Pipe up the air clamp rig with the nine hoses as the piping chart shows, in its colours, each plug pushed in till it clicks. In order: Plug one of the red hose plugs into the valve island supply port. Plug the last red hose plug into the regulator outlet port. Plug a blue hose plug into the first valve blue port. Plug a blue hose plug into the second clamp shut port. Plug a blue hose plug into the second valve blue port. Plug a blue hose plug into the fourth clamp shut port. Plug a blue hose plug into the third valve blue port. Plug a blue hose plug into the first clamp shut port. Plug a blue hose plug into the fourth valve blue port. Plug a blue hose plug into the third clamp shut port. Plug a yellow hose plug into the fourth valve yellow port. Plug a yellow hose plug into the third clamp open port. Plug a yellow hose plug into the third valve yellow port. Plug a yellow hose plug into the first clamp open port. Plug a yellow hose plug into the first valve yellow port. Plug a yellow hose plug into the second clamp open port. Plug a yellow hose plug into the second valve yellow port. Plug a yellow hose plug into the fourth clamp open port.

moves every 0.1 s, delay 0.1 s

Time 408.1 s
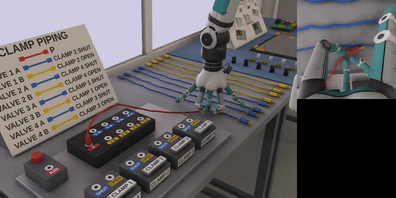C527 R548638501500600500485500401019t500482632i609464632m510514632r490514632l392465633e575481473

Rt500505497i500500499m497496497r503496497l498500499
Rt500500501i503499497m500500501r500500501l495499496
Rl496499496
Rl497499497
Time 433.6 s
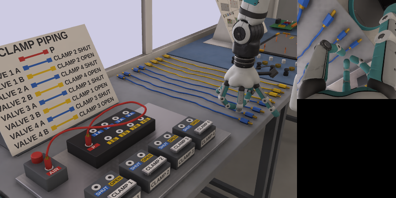C527 R570630490500600500425500434018t500483633i611464631m510514633r490514633l390464632e586469469

R500500499
hold
hold
hold
R500506498500497500500
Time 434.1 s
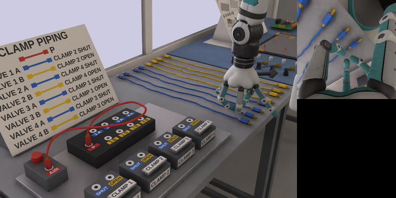C527 R569631489500600500425500434018t500483633i611464631m510514633r490514633l390464632e586470469

R500512496500494500500
R499514495500494500500
R499514496500495501500
R500512497500496501500
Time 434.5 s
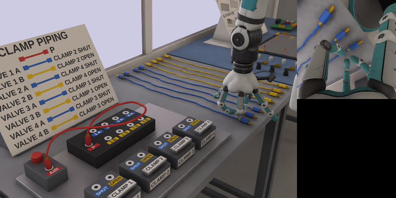C527 R569636488500600500430500428018t500483633i611464631m510514633r490514633l390464632e582474472

R500510498
R499506497
R498503497
R498501497
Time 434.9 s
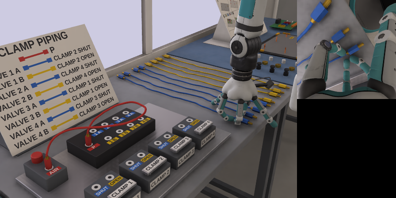C527 R568640487500600500432500427018t500483633i611464631m510514633r490514633l390464632e579477473

R498501497
R499502498
R501503499
hold
